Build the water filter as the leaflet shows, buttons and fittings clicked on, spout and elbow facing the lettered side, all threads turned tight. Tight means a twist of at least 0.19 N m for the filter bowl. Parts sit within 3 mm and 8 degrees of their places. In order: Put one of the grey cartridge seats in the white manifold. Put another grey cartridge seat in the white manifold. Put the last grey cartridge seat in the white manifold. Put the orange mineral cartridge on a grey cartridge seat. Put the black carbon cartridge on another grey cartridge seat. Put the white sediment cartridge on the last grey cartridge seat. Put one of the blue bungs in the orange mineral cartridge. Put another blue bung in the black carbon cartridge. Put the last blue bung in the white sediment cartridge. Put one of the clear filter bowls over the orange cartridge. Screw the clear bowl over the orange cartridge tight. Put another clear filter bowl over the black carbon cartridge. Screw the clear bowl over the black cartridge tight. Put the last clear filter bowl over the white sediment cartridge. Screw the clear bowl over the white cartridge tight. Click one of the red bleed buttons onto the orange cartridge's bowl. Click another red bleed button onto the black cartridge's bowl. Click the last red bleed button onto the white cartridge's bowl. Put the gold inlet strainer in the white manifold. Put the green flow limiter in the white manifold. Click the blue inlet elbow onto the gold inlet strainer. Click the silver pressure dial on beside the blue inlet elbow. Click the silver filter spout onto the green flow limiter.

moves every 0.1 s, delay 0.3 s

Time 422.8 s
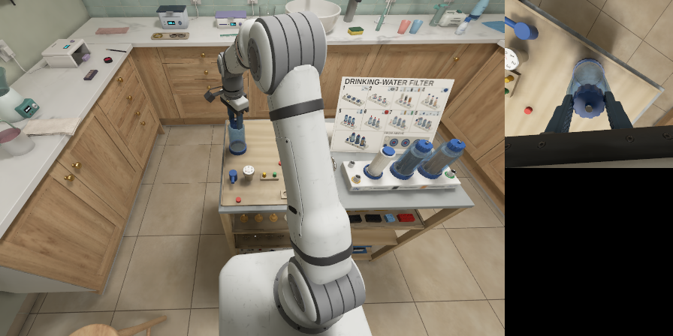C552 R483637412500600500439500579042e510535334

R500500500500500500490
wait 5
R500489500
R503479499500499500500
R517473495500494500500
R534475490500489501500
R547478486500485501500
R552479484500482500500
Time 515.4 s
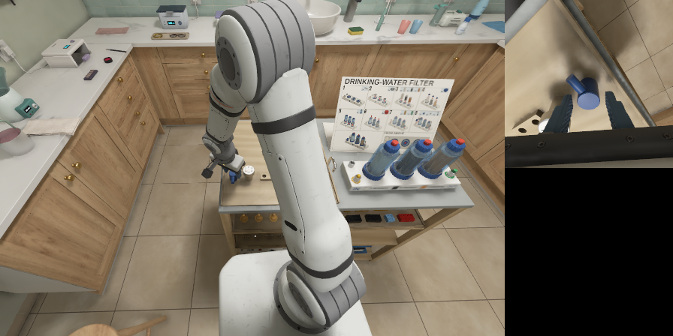C552 R480664373510598518413500550045e501528319

R500500500500500500477
hold
hold
hold
hold
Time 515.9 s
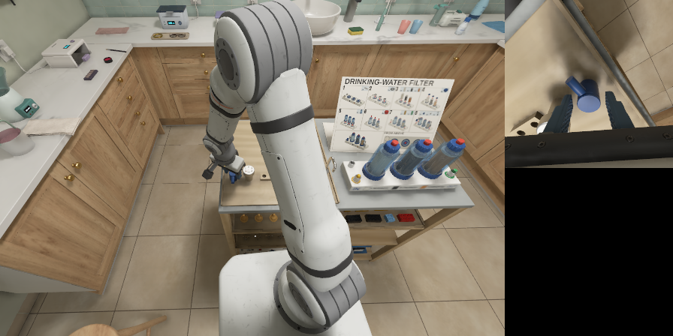C552 R480665373510598518413500550045e501528320

hold
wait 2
R500490500
R500478499
R501463499
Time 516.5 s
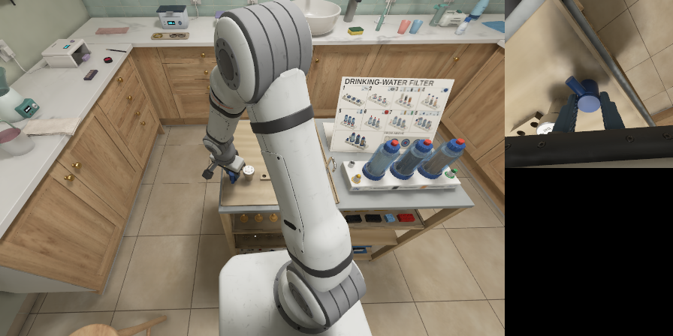C552 R480665373510598518413500550030e501528320

R505455499
R515452499
R526454498
R536458498
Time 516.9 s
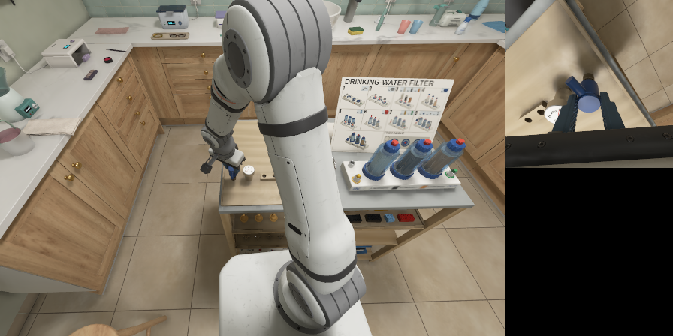C552 R481654372510598518413500550030e504524315

R542462497
R546467497
R548470497
R551477497
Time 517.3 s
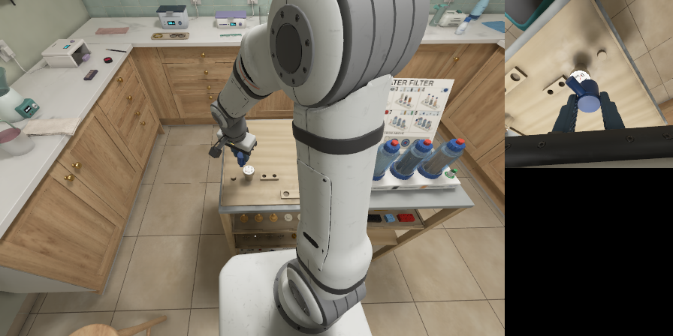C552 R492636372510598518413499550030e515516302

R553482497
R556490497
R557495497
R557498497500499500500
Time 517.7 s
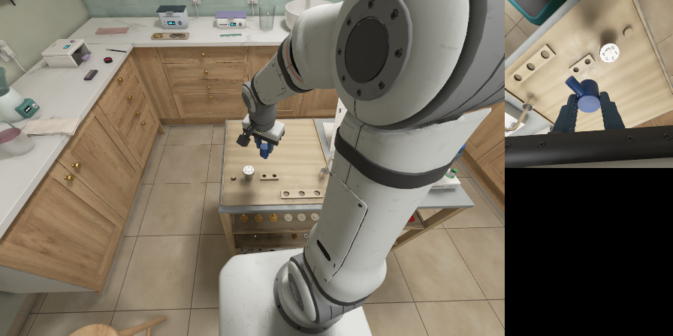C552 R512625370510598518413499550030e526512290

R557499497
R557500497
R557501497
R558501497
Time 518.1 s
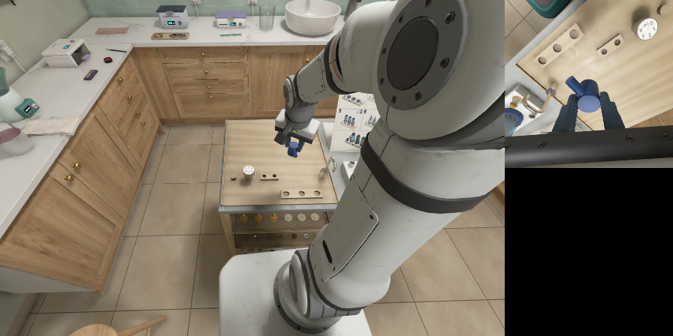C552 R534623369509598518413499549030e531511283

R558501497
R558502497
R557503497
R557506497
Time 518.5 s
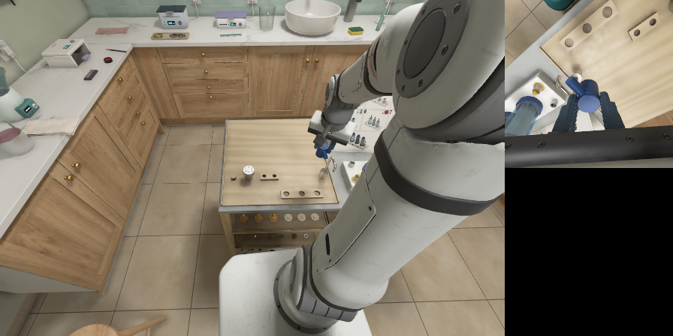C552 R557623367509598518413499549030e534511283

R556510498
R552520498
R545530498
R530541499500500499500
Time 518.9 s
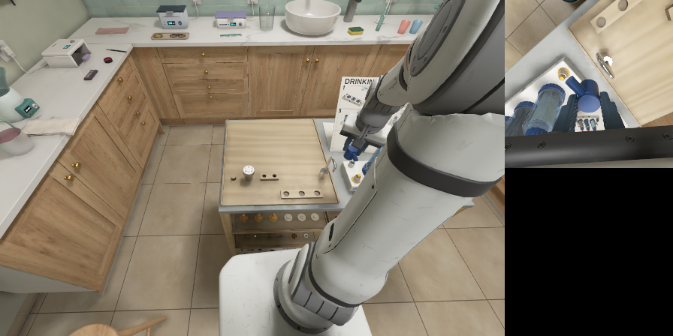C552 R580625365509598518413499549030e539512287

R515546500
R505541500
R501529500
R500514500
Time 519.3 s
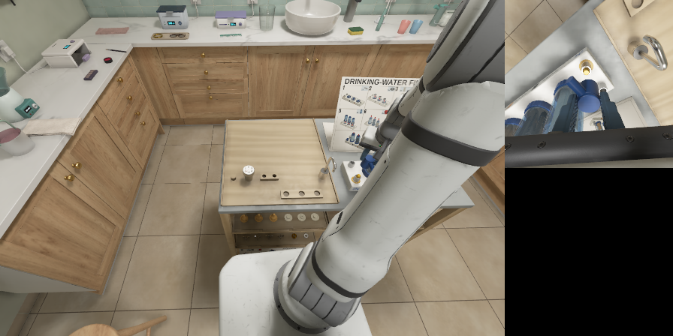C552 R595637365509598518413499549030e549515297

hold
R500500500
hold
hold
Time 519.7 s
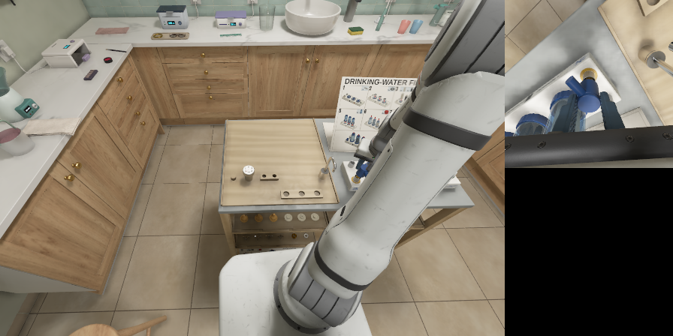C552 R596647365510598518413500549030e555519305

R500506500
R499511501
R500514501
R500511501
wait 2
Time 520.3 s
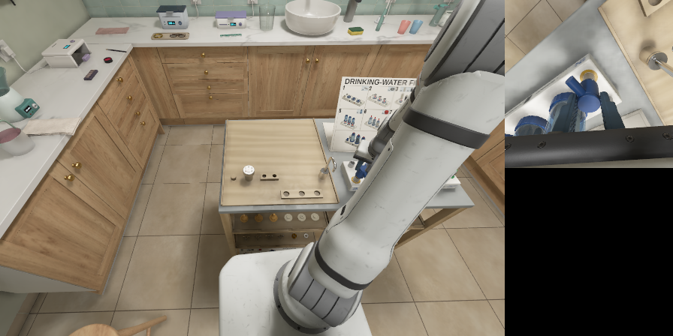C552 R596650365510598518413500549030e556520307

R500500500
hold
hold
R500505500
R500510500
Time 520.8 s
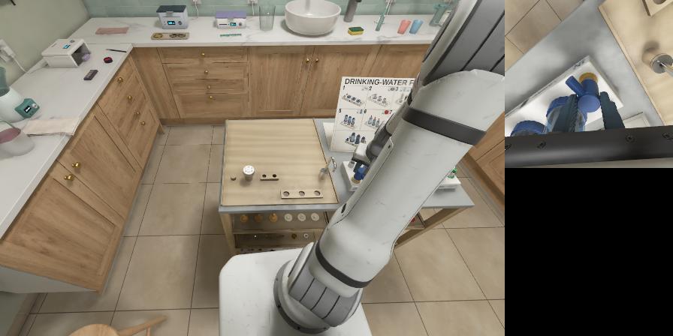C552 R596653365510598518413500549030e557521309

R500512500
R500510500
R500509499
R500508500
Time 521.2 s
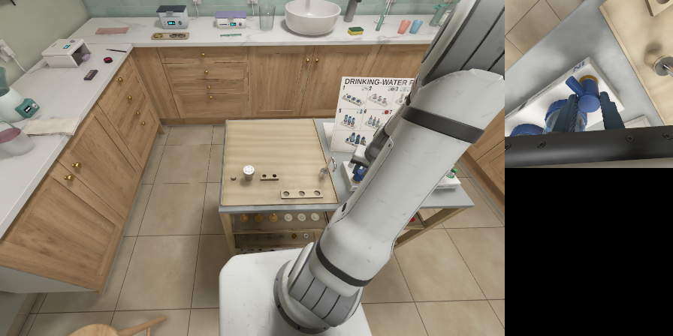C552 R596655365510598518413500549030e558522310

R500508500
hold
hold
R501503500
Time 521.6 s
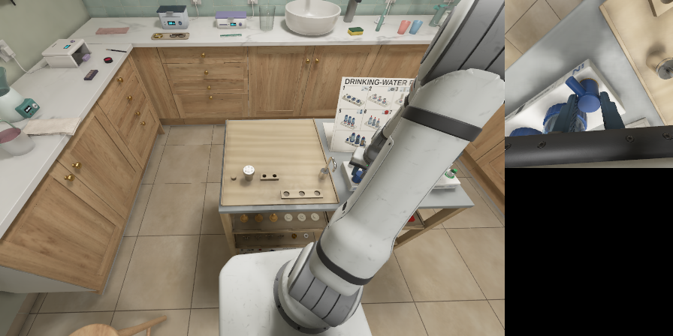C552 R596657365510598519413500549030e560523312

R501499500
R501498500
hold
hold
hold
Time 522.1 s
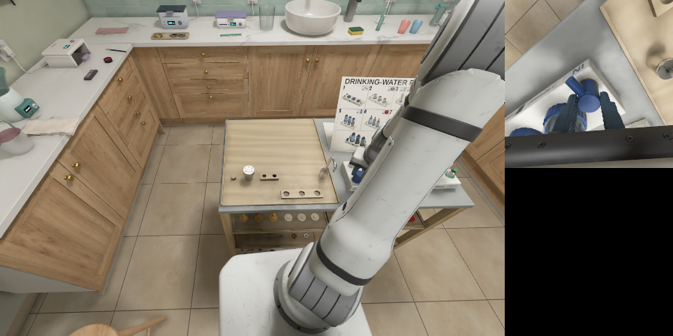C552 R596657365510598518413500549030e559522311

R501500500500501500510
hold
hold
hold
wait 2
